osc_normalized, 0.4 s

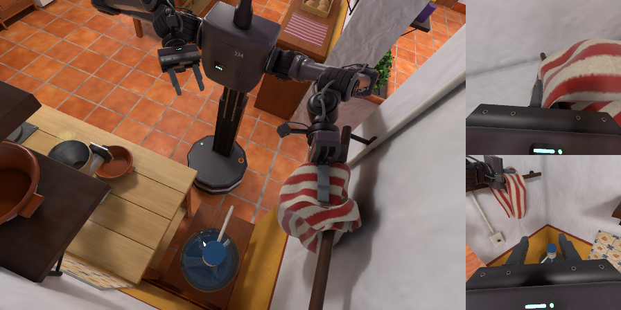R 495 1 712, 68 68 -26, 71 -71 0, 55. L 691 391 789, 96 24 -12, -18 24 -95, 2. Camera 923 222 1211, -49 -6 -87, -37 92 15

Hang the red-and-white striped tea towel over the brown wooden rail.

[0.000, 0.000, 0.000, 0.000, 0.000, 0.000, 0.00, 0.000, 0.002, -0.123, 0.189, 0.075, -0.032, 0.91]
